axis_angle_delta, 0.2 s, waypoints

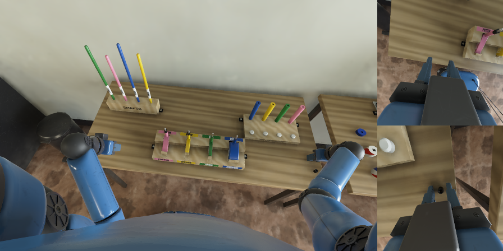R 499 -558 20, 26 0 -97, 0 -100 0, 32. L 378 349 189, 41 0 -91, 0 -100 0, 40. Base. Camera 98 8 872, 52 6 -85, 11 -99 0

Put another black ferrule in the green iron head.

right position: 0.0 0.0 -0.4; rotation: -0.66 -0.69 -0.29 0.1
left position: 0.1 -0.1 0.0; rotation: -0.07 -0.95 -0.32 0.9
base: 0.0 0.0 0.0
